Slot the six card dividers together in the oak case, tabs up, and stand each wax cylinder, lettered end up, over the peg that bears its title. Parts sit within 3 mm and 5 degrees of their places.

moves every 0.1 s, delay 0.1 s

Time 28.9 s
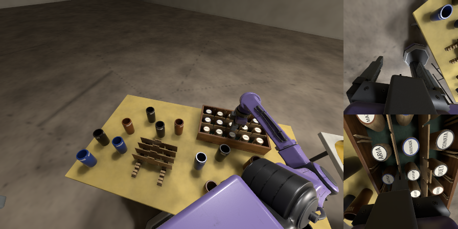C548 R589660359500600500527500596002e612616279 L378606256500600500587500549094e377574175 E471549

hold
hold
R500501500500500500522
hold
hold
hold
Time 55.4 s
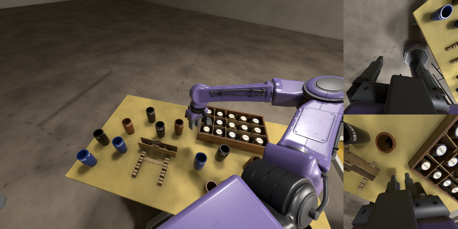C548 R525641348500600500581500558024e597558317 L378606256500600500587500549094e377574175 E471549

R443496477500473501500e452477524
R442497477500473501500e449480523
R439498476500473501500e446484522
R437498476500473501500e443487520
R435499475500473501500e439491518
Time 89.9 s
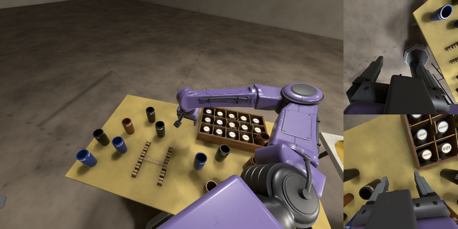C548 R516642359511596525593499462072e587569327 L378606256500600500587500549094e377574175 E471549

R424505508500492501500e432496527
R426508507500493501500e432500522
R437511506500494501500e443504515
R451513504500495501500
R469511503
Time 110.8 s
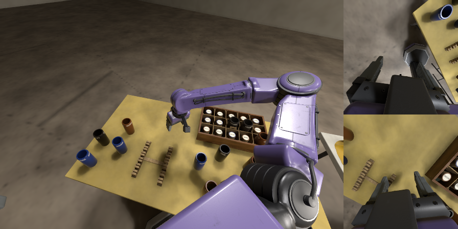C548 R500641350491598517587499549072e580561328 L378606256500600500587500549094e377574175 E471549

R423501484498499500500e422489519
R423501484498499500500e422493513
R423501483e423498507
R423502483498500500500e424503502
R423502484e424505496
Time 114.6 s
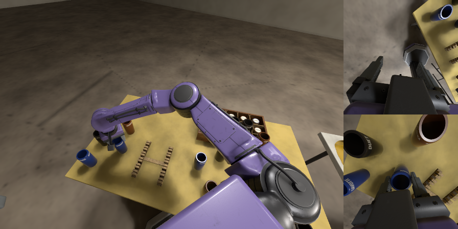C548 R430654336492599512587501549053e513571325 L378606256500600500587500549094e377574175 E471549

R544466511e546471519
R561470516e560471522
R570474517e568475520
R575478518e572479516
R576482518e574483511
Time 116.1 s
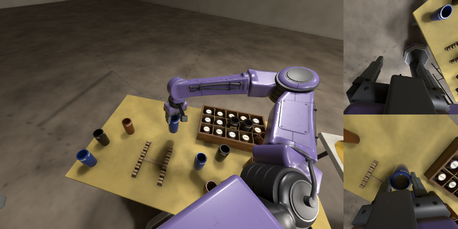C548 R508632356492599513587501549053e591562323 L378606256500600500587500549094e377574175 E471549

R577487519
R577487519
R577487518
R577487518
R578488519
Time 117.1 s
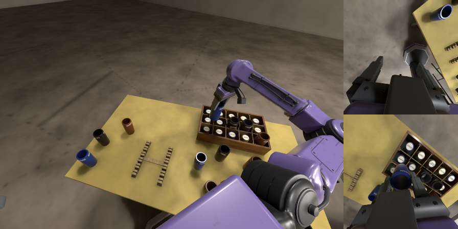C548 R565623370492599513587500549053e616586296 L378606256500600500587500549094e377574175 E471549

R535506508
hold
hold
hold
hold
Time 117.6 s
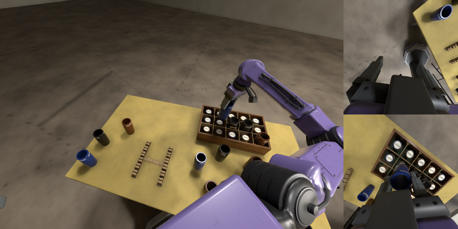C548 R574625372493599513587500549053e617588294 L378606256500600500587500549094e377574175 E471549

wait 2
R500511501
R500524501
R500538501499500501500
R500547501
R500549500
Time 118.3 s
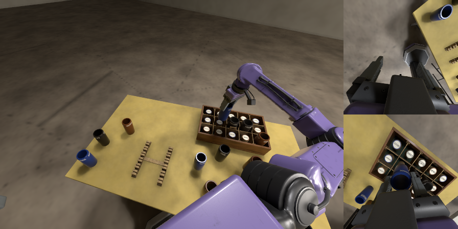C548 R574632373493599512587500549053e617589293 L378606256500600500587500549094e377574175 E471549

R500548500
R500544499
R500539500
R500532500
R500524500
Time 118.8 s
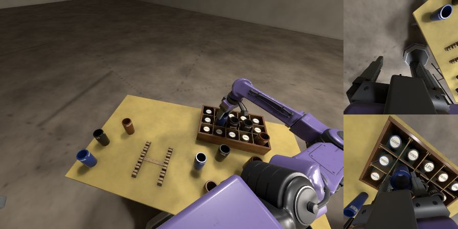C548 R574649373493599511587501549053e617590293 L378606256500600500587500549094e377574175 E471549

R500515499
hold
hold
hold
hold
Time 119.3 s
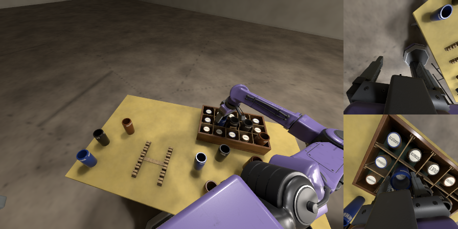C548 R574654373493599512587501549053e617590293 L378606256500600500587500549094e377574175 E471549

hold
R500501500500500500519
hold
hold
hold
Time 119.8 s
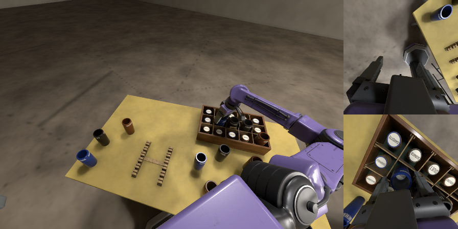C548 R574655373493599512587501549072e617590293 L378606256500600500587500549094e377574175 E471549

R500497500
R500487500
R497475500
R485466500
R469462499501500500500
R451469498
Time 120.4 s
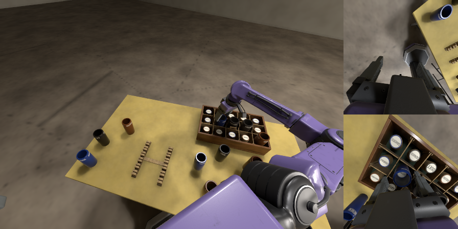C548 R572648373492599512587501549072e617589293 L378606256500600500587500549094e377574175 E471549

R438479498501500500500
R429489497501500501500
R426495497501500501500
R424499496502500502500
R423501496
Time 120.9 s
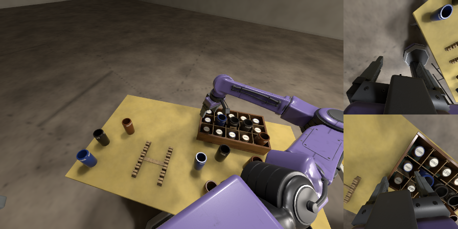C548 R545641372492599514587500549072e610576307 L378606256500600500587500549094e377574175 E471549

R423502496502500502500
R423502497502499502500
R423502497502499502500
R423502497503499502500
R422502496e438479532
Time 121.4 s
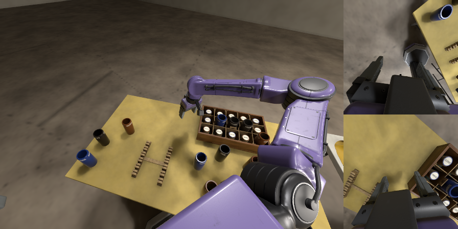C548 R516641371491598516587500549072e591562323 L378606256500600500587500549094e377574175 E471549

R422502497503500502500e435484528
R422502496e434489524
R422503497502500502500e433492519
R422502497502500502500e432496515
R422502497503500503500e432501511
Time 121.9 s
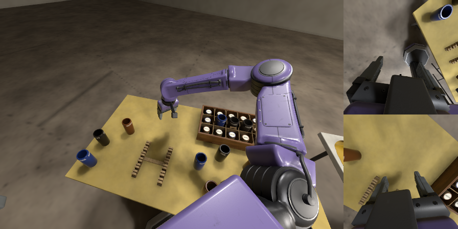C548 R487642370490598519587499549072e566557332 L378606256500600500587500549094e377574175 E471549

R423502497
R422502497
R423503497502500502500
R422504497503499502500e431514493
R423506497e432521489
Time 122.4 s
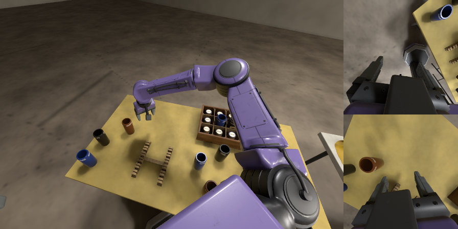C548 R458643369489597522587499549072e539560333 L378606256500600500587500549094e377574175 E471549

R426508497e433527485
R437512497502500502500e442527483
R451513498e454525484
R469511499
hold
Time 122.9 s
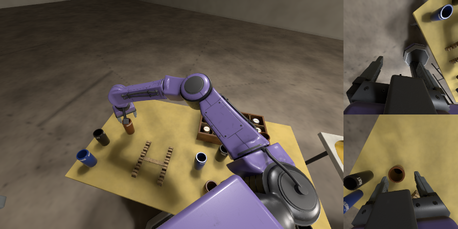C548 R436647368487597523587500549072e518569328 L378606256500600500587500549094e377574175 E471549

hold
hold
hold
hold
hold
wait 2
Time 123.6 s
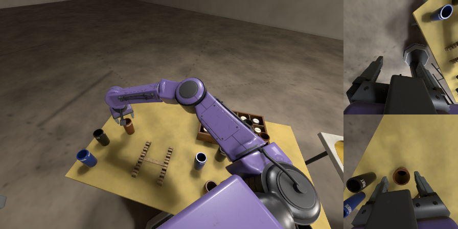C548 R434648368487596524587500549072e516570327 L378606256500600500587500549094e377574175 E471549

hold
R501499501
hold
hold
R500500500
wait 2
R500507500
R499513500
R500518500
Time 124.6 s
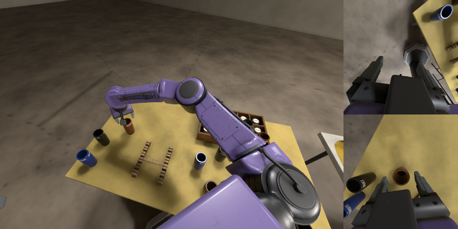C548 R434649368487596524587500549072e516571327 L378606256500600500587500549094e377574175 E471549

R500520500
R500519499
R500516499
R500511500
R500506500
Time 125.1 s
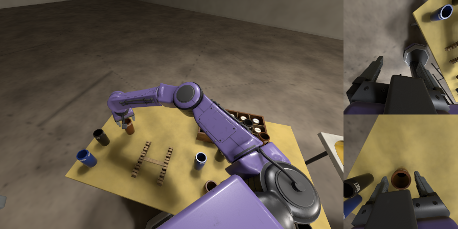C548 R434656368487596524587500549072e515574326 L378606256500600500587500549094e377574175 E471549

hold
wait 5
R500500499
hold
hold
hold
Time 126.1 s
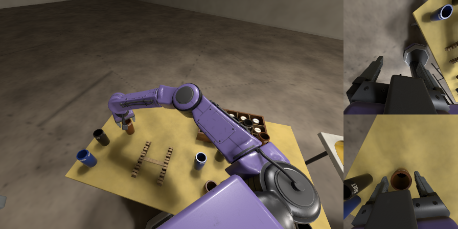C548 R434657368487596524587500549072e515575326 L378606256500600500587500549094e377574175 E471549

R500500500501500500477
hold
hold
R500500500500500500493
R501498500
R503489500
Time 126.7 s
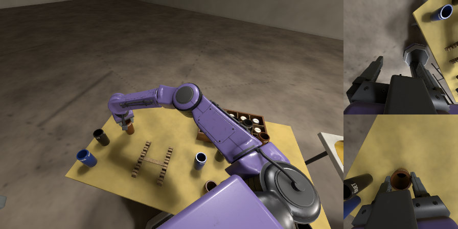C548 R434657368487596524587500549053e515574326 L378606256500600500587500549094e377574175 E471549

R508478500500500500504
R524470499e530473512
R542468497e548467517
R558471496
R568476495
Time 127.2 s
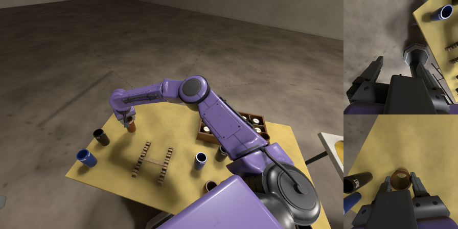C548 R441649368486596525587499549053e527565331 L378606256500600500587500549094e378574176 E471549

R573481495499500500500
R575485494e573477506
R574487494e573482501
R575489494e574489497
R575490494e574493492
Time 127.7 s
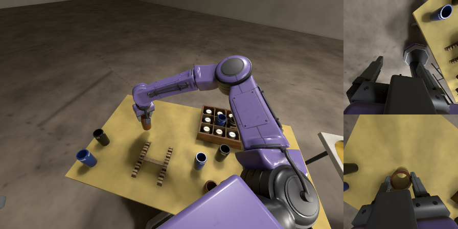C548 R468642366486596525587500549053e554555333 L378606256500600500587500549094e377574175 E471549

R576490494e575498487
R575490495e575503482
R575490495e576508476
R575490495e575516471
R575490494e575524465
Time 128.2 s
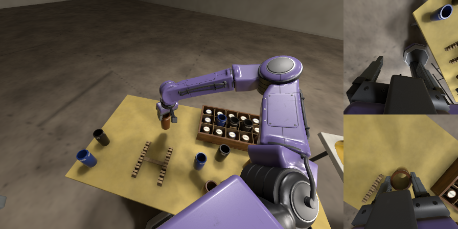C548 R497638364486596525587500549053e583556326 L378606256500600500587500549094e377574175 E471549

R575491494e573534459
R575491494e570547453
R574492494
R574493494
R574495494
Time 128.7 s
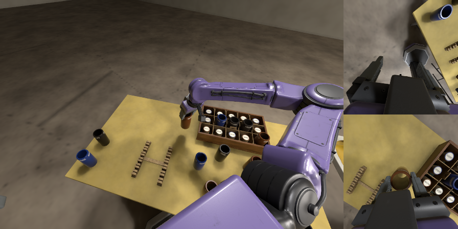C548 R525634362485596525587501549053e609574308 L378606256500600500587500549094e377574175 E471549

R572498495
R562504495
R549508496
R532508497
hold
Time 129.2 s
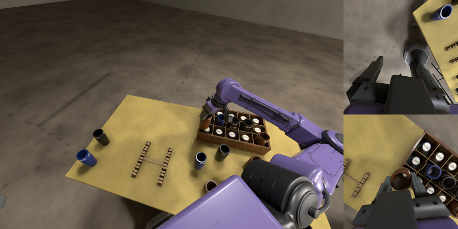C548 R548634361485596525587501549053e617595290 L378606256500600500587500549094e377574175 E471549

hold
hold
hold
hold
hold
R500510500
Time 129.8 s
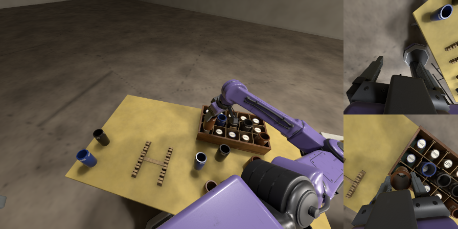C548 R552635360486596524587500549053e617597288 L378606256500600500587500549094e377574175 E471549

R499521500
R500532500
R500537500
R500538500e499507496
R500536499500500500500e499507497
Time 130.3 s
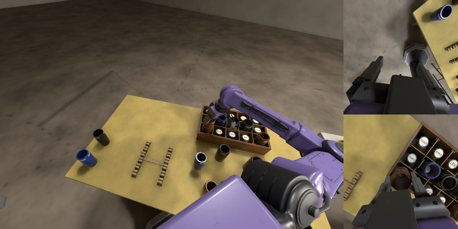C548 R551644360486596524587500549053e617598287 L378606256500600500587500549094e377574175 E471549

R500530500e499506498
R500523500
R500514500
hold
hold
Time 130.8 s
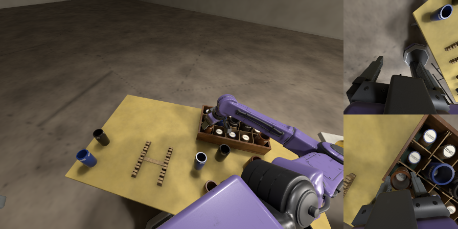C548 R551654360486596524587500549053e617599287 L378606256500600500587500549094e377574175 E471549

hold
hold
R500502500499500500519
hold
hold
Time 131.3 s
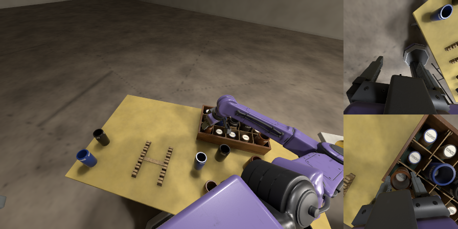C548 R551654361486596524587500549055e617599287 L378606256500600500587500549094e377574175 E471549

hold
R500497500
R500487500
R498475499
R486465496501498500500
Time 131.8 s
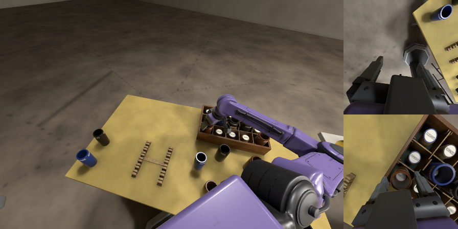C548 R551651360486596523587501549072e617599287 L378606256500600500587500549094e377574175 E471549

R470462492501496500500
R451469487501494500500
R438479484501493501500
R430488482501492501500
R427494480501491501500
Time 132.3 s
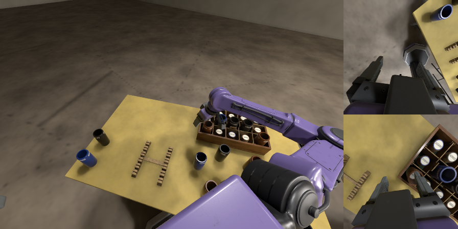C548 R534641356484596524584500555072e614586299 L378606256500600500587500549094e377574175 E471549

R427498479501490501500
R426500478501489502500
R425502478501489502500
R424502478501488503500
R424502478501488503500
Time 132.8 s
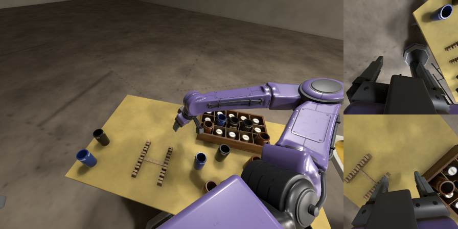C548 R507640349481595524576499565072e594559320 L378606256500600500587500549094e377574175 E471549

R424502478501488503500
R423502478501488503500e427480526
R423502478501488503500e428488521
R423502478501487503500e429495516
R423502478501487503500e430498511
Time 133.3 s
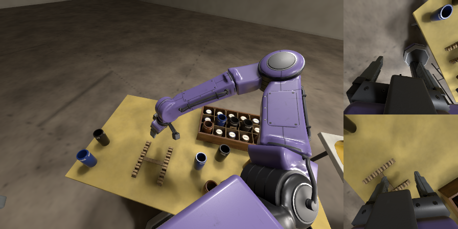C548 R478641341475594522565499576072e566550330 L378606256500600500587500549094e377574175 E471549

R423501478501487503500e432502507
R424501478501488503500e434506503
R424501478501488503500e436510500
R424501478501488503500e437513496
R424501479501488503500e438516493
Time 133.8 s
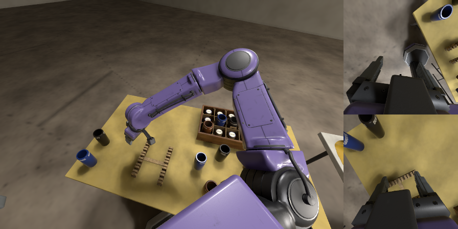C548 R450642333470594519552500585072e541552331 L378606256500600500587500549094e377574175 E471549

R424501479501488503500e440519490
R424501479501489503500e440522486
R424501479501489503500e442524482
R424502479501490503500e443528478
R424502479501490503500e445532474
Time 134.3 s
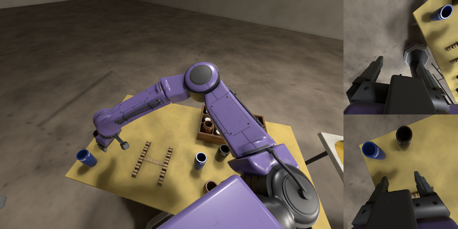C548 R424642326466593515540500592072e522558327 L378606256500600500587500549094e377574175 E471549

R425504480500490503500
R428507480500491503500
R439511484500493503500
R453513487501495503500
R471510493501497502500
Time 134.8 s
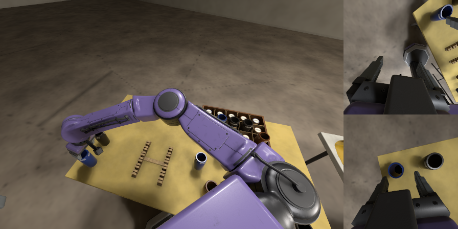C548 R396646318462592510529501596072e498573313 L378606256500600500587500549094e377574175 E471549

R485506497
hold
R498501501
hold
hold
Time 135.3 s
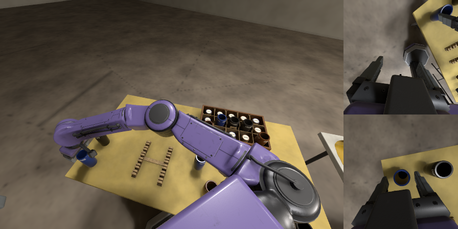C548 R392647317461591510527501596072e495576309 L378606256500600500587500549094e377574175 E471549

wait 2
R500506501
R499512501501499501500
R499518501
R499520501
R500519500
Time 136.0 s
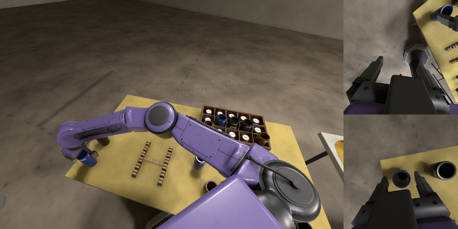C548 R392652317460591511527500596072e494579308 L378606256500600500587500549094e377574175 E471549

R500517499
R500511499
hold
hold
hold
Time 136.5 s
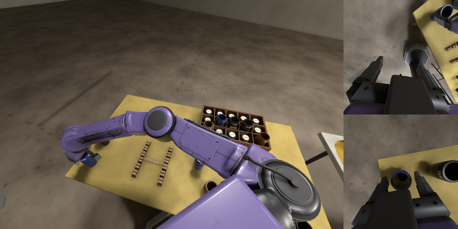C548 R392656317460591511526500596072e494581307 L378606256500600500587500549094e377574175 E471549

hold
R500500500500500500477
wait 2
R500500500500500500493
R501498501
R503488502e505496507
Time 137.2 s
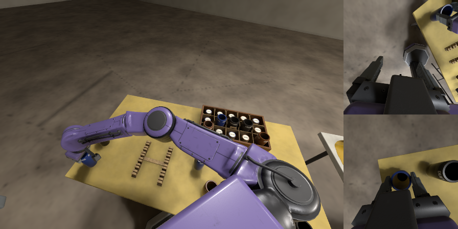C548 R391656317460591511526500596053e494581307 L378606256500600500587500549094e377574175 E471549

R509477505e510485515
R525470512e525472529
R543469519e540463540
R559474527e553462546
R568480530e562467545
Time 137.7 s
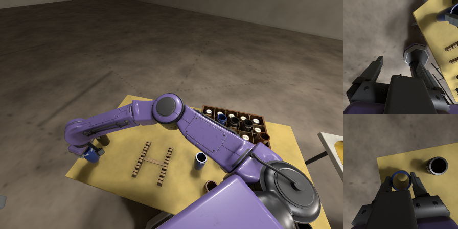C548 R401647322460591512527500596053e504571318 L378606256500600500587500548094e377574176 E471549

R571485532e563472539
R572488532e565476533
R572490532e568482528
R573492532e569486523
R573493532e571490518
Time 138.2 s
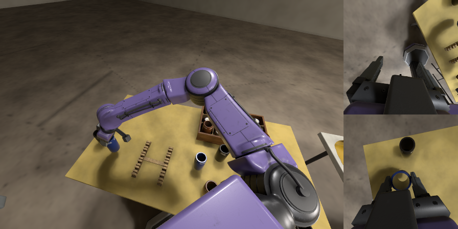C548 R428642334460591511526500596053e529562331 L378606256500600500587500549094e377574175 E471549

R574493533e571493513
R573493533e572496508
R573493532e572499503
R573493532e572502498
R573493532e570507494
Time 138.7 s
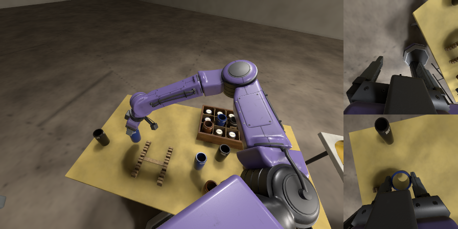C548 R455639347460591511526500596053e556560334 L378606256500600500587500549094e377574175 E471549

R573493533e569508489
R573493533e568510484
R573494533e564511480
R573493533e560514477
R573493532e557517474
